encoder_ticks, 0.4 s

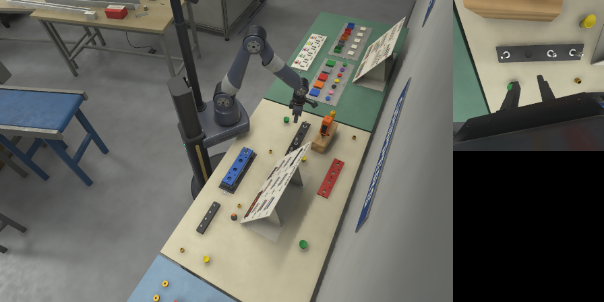R joints 32 31 102 0 47 5, 385 -205 134, -1 0 -100, -61 -79 0, 38. Torso joints 577. Base. Camera -299 -1101 1356, 17 57 -81, 92 -39 -9
2416,2399,3212,2049,2586,2109,38,577,0,0,2048

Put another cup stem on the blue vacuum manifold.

2353,2496,3098,2050,2595,2317,38,577,0,0,2048
